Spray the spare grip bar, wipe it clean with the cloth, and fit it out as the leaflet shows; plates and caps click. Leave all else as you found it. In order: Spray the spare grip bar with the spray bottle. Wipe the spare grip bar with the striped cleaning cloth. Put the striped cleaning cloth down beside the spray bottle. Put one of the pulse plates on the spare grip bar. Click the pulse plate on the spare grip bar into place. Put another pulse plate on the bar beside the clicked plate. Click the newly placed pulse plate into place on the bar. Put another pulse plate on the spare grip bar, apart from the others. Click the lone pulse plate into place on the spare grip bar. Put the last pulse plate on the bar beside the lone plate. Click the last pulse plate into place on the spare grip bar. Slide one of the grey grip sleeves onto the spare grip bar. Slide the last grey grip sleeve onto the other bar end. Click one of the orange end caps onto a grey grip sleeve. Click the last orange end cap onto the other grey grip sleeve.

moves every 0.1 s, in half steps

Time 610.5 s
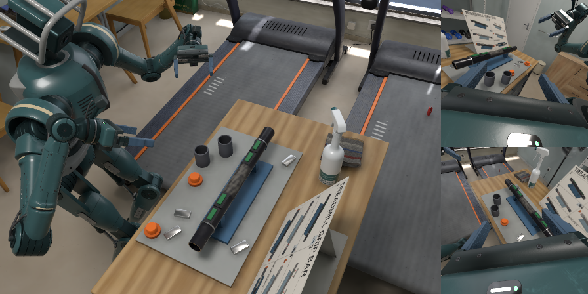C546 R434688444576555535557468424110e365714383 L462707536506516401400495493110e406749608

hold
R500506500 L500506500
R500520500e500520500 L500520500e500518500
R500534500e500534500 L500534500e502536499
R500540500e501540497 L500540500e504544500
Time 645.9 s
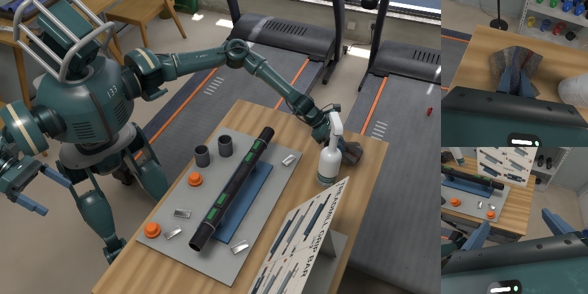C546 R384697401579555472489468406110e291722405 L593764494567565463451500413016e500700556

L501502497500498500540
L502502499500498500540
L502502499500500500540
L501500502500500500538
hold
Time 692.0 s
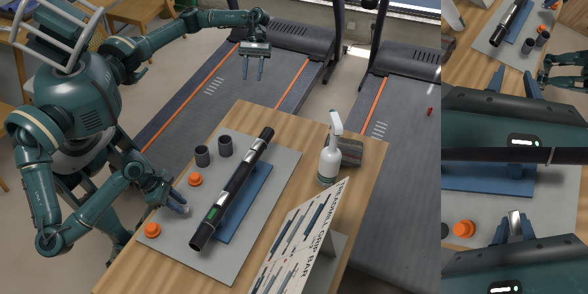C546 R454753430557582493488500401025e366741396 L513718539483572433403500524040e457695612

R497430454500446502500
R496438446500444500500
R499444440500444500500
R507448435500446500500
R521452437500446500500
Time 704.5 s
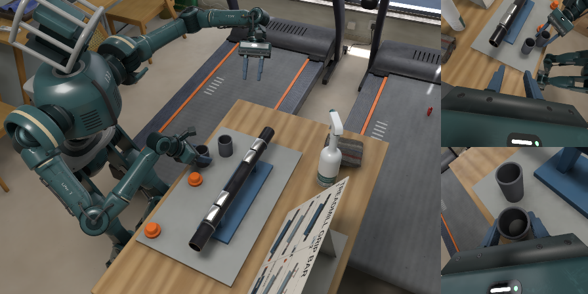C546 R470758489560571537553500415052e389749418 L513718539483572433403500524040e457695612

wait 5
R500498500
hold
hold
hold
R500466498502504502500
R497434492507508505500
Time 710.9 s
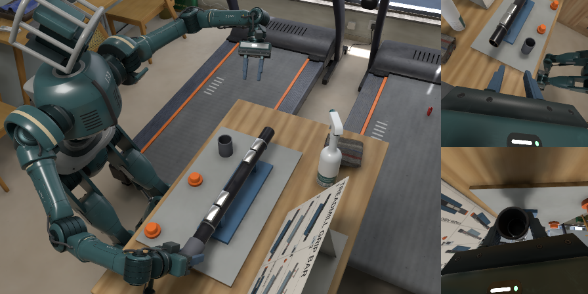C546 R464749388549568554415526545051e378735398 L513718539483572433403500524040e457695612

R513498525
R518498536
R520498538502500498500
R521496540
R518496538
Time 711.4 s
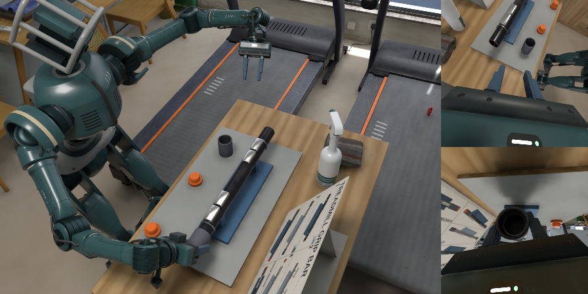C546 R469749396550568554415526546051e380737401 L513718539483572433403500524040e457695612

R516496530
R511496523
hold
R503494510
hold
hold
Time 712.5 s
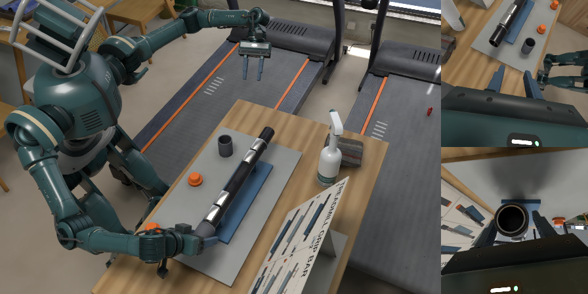C546 R472748401550568554415526546072e381738402 L513718539483572433403500524040e457695612

hold
hold
R500502498
hold
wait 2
R486480485496496498500 L484512480500492500540
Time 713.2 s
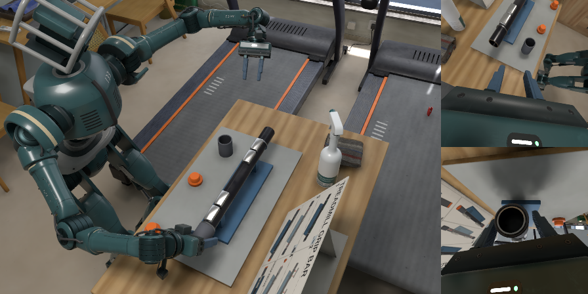C546 R471749401550568554415526546072e381738402 L513718539483572433403500524040e457695612

R473464471491492495500 L465526456500482500500
R472462469482480486500 L447540438500472500500
R479474476471466479500 L439546426500466500500
R486480483465460476500e497486490 L435550421500464500500
R488480485465460474500e497490492 L435548421500466500500
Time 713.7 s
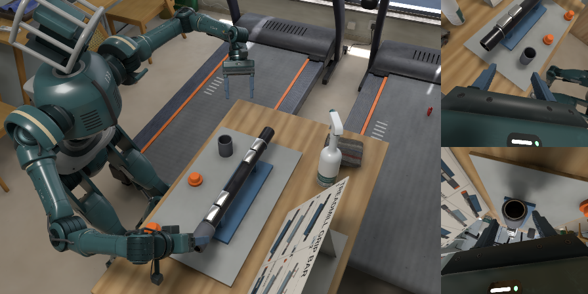C546 R466741395548571551413544520072e379734398 L500728523500573431400500500079e451698618

R490480487465460474500 L435548421500466500500
R491480489465460474500 L435546423500466500500
R493478491465460474500 L444538436498472502500
R493476491465460474500 L461526454498480502500
R495476493465460474500 L479516476500488500500
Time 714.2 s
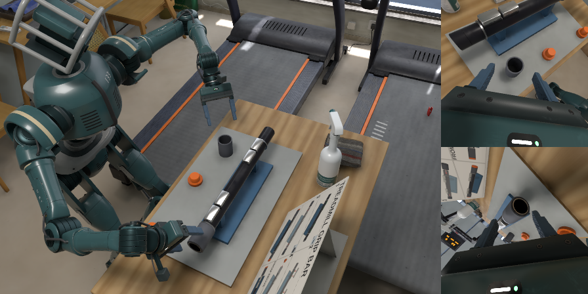C546 R463735392549575545428563473072e377731395 L485739506518573434403500474080e454699615

R495478494465460474500
R498476496465460474500
R498474496465460474500
R497474494465460476500
R495476494465460476500
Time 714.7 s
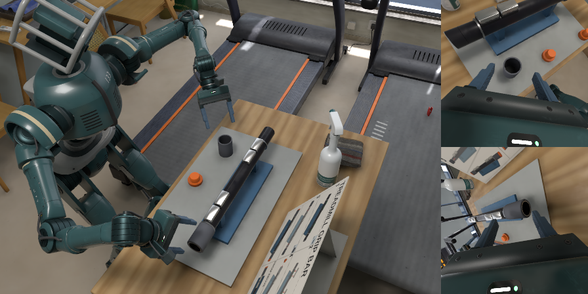C546 R462729390552576538460561432072e375728393 L484739505520573434404500472080e455699614

R493476495465460474500
R489478493465460474500e487500495
R485484490465460474500
R483490490467460474500
R483498490467460474500
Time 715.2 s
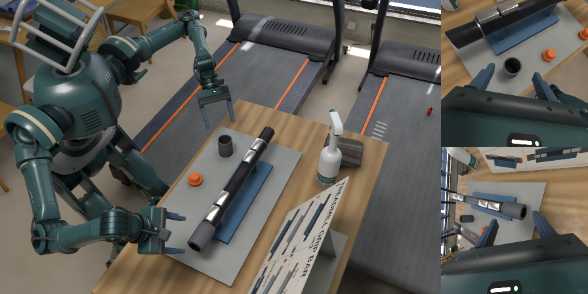C546 R459724388558574534503539408072e370727391 L484739505520573434404500472080e455699614

R483506490465460474500
R487516493465460476500
R491520495467462476500
R496518496471468479500
R496514498478476484500
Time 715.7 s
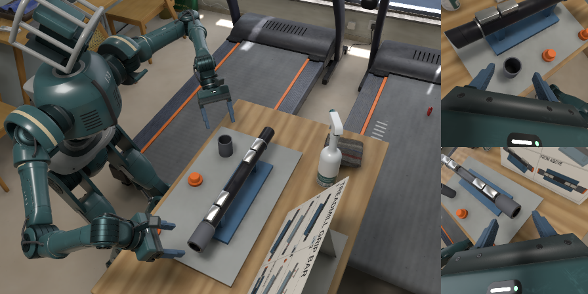C546 R456728386563571532539506408072e363731390 L484739505520573434404500472080e455699614

R498508500489486491500
hold
hold
hold
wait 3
L506532485
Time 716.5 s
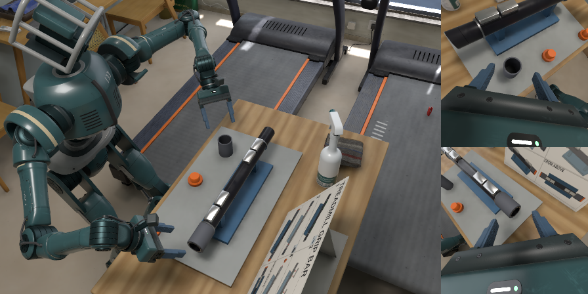C546 R456729386564570532545500411072e362731390 L484739505520573434404500472080e455699614

L512566468
L517590456500500502500e539518455
L517588456e538520449
L510564469e528514461
L504536483e514508480
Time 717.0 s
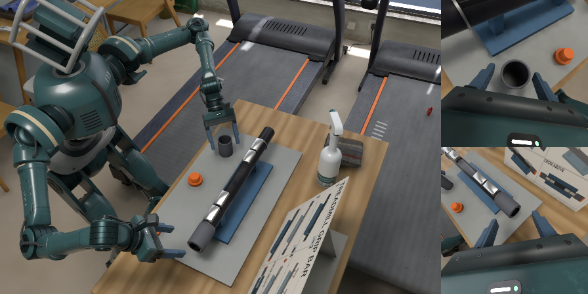C546 R456729386564570532545500411072e362731390 L487758496519573435404500472080e463703604

L503514494e505508491
Le502502498
hold
L500498500500500500460
hold
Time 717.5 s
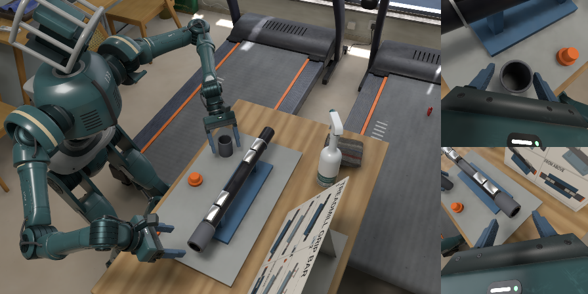C546 R456729386564570532545500411072e362731390 L488760495519573435404500472078e464704603

hold
hold
hold
hold
hold
hold
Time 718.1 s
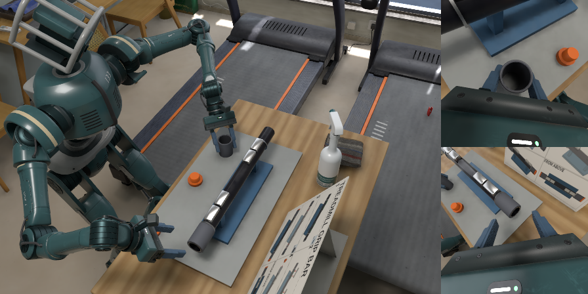C546 R456729386564570532545500411072e362732390 L488760495519573435404500472051e464704603

L495478523500498504500
L489456548499492508500
L491448561498480520500
L497454563498470534500
L507464560499464544500
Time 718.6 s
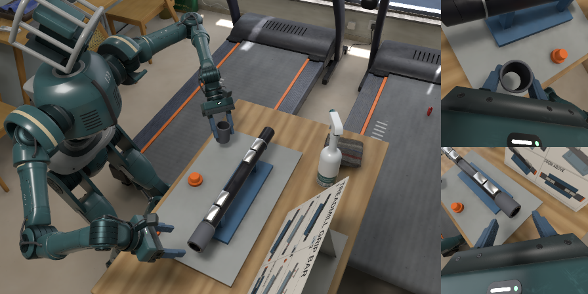C546 R456729387564570532545500411072e362732390 L486751506517575436410486460051e456701613

L515472557499462546500
L524478554499462544500
L530482551499462544500
L536490548499462544500
L539494546499462544500
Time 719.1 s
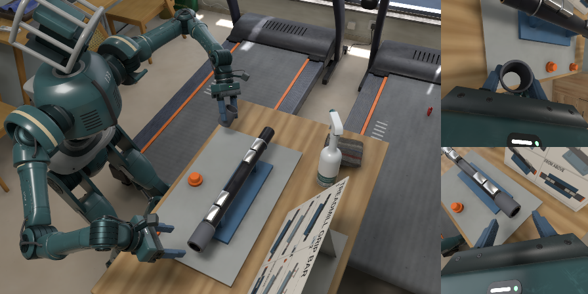C546 R456729386564570532545500411072e362732390 L493745520507579440441454433051e451699618

L545496543499462544500
L549498537499462544500
L554502530499462544500
L555504524499462544500
L558506517499462544500
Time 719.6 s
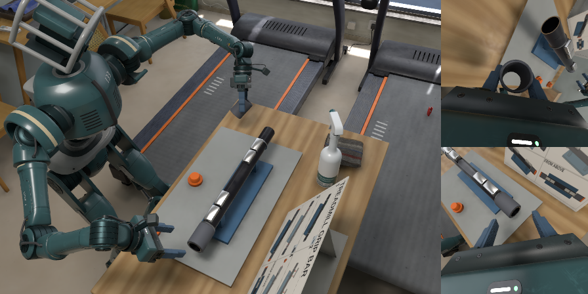C546 R456729386564570532545500411072e362732390 L506745529495579439489439422051e454700615

L560506511499462542500
L561508505499462542500
L561508501499462544500e539498453
L560510497499462544500e540498447
L560510493499462542500
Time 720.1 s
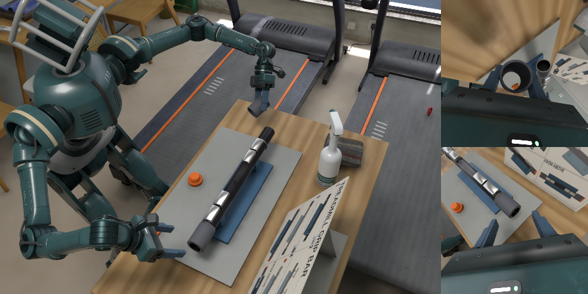C546 R456729387564570532545500411072e362731390 L520747530486575435536443426051e464700603

L559512489499462544500
L559512485499462544500
L551512474501464540500
L540508465500466536500
L518506460499474528500
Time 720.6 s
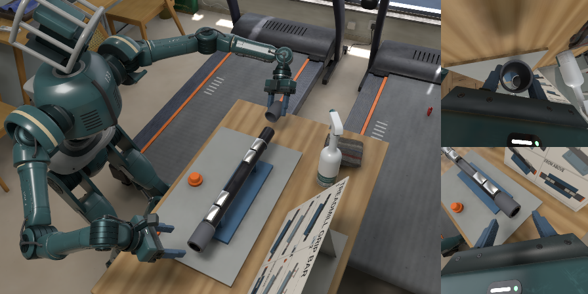C546 R456729386564570532545500411072e362731390 L535749525481568429578467447051e474703584

L498502464500482518500
L493500477501492508500
L497498492
hold
hold
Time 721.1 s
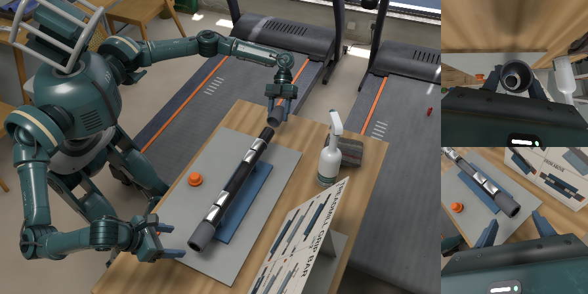C546 R456729386564570532545500411072e362731390 L535750520481566428585474454051e474704582

hold
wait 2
L495496489507500495500
L491492475515500492500
L486490463521500488500
L485492459523500487500
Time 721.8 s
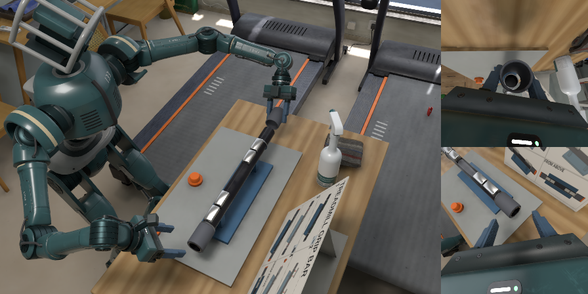C546 R456729386564570532545500411072e362731390 L533749515484573434584474451051e474700583

L486496467515500492500
L489498477506500497500
L492502487
L493502489
L495506493496500502500
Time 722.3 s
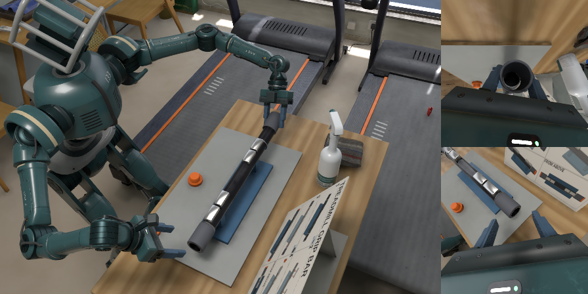C546 R456729387564570532545500411072e362731390 L530748509488578439583474450051e474698583

L495510494491500505500
L495512493485502510500
L493510491481502510500
L495506489481500510500
L495502491485500508500
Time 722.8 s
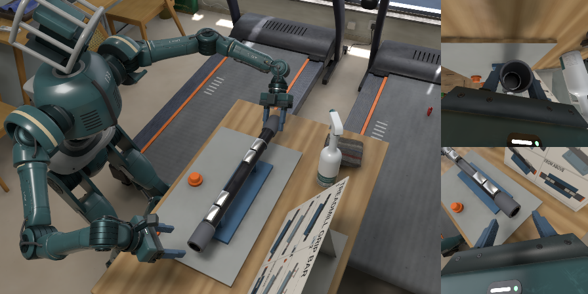C546 R456729386564570532545500411072e362732390 L529751507482569430585474453051e474703583

L495500493
L498500496
hold
hold
L493500489
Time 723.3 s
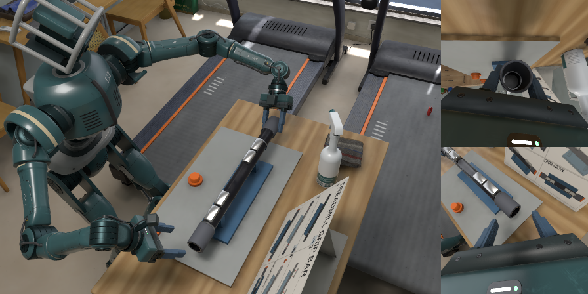C546 R456729386564570532545500411072e362731390 L529751506481566428585474454051e474704582

L487498475
L482498466
L480498462
L478500462498500500500
L480500464
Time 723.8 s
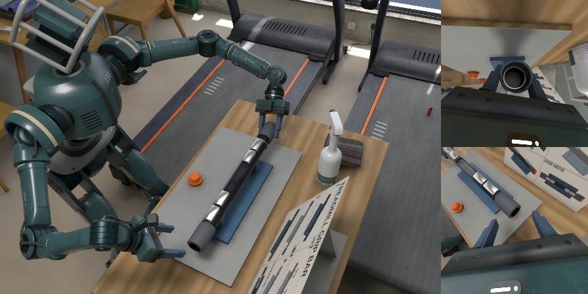C546 R456729386564570532545500411072e362731390 L525751499481566428585474454051e474703582

L482500470
L487498477
hold
hold
L498498496
hold
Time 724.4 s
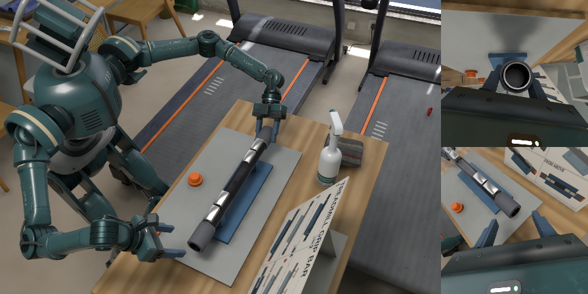C546 R456729387564570532545500411072e362731390 L522751494481566427585474454051e474703581

L498498496500500502521
hold
hold
L500502502
hold
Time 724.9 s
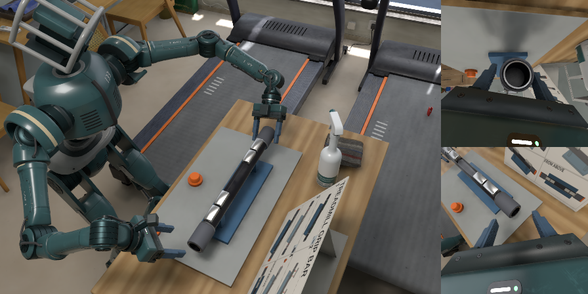C546 R456729386564570532545500411072e362731390 L521750493480566428585475454072e475703580

hold
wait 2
R474510521498498502486e478516503 L507478525
R447520544498496502500 L514450551500502498500e491474529
R419530566498494504500 L515420557499508490500e491462529
R406534575498492504500 L509408547498516482500
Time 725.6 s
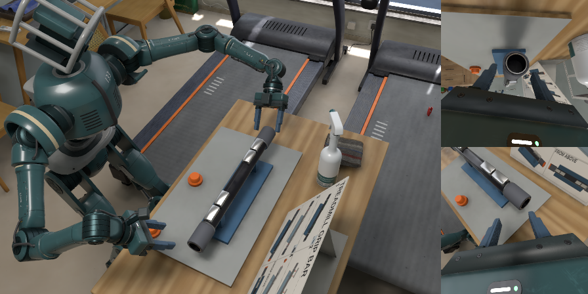C546 R447732394562571532547499412058e352736391 L524741501481566428583472452072e473699585

R400540580498490504500 L505420530499526470500
R402538580500492504500e397514516 L504440516497534460500
R417530568500492504500e415510518 L503454506497540454500
R437522549500494504500e439504515 L503458506497540454500
R467512528 L502458504497540452500
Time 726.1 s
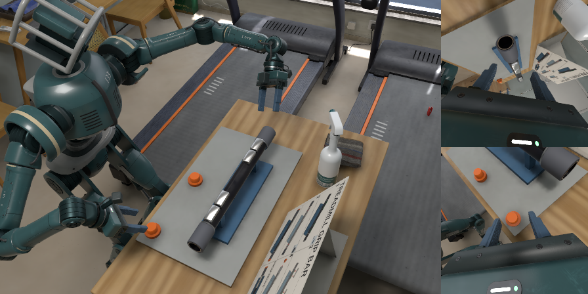C546 R424741412558574535552500415058e328739394 L525725506483571431551447433072e472693587

R489506511500498502500 L500458502498540452500
L500456502499540454500
L500458504497540454500
L500456504497540454500
L501458506497540454500
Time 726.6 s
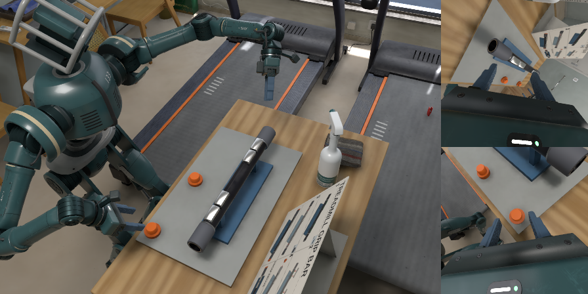C546 R423742413557574535553500415058e327739395 L525715507489574434503434425072e472689587

L501456506497540454500
L501458508497540452500
L499460512497540452500
L498466518499540454500
L499488522499540454500
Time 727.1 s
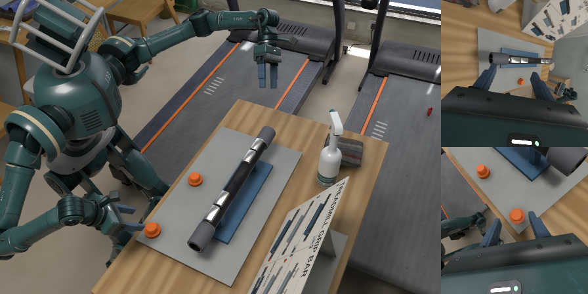C546 R423742413557574535553500415058e327739395 L525703510498576435445444437072e470687590

L497514523497540454500e488510534
R500500500 L498532518497540454500
L499538512497540454500
L501544506497542452500
L501546506497540454500
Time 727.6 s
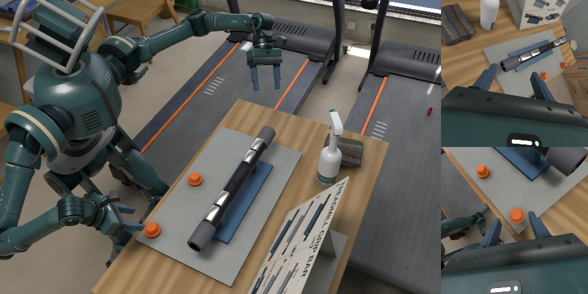C546 R423742413557574535553500415058e327739395 L525709514504574432412471463072e467692598

L501558506497538456500
L500572504498532462500
L498578504499520476500
L498570504
L500542502
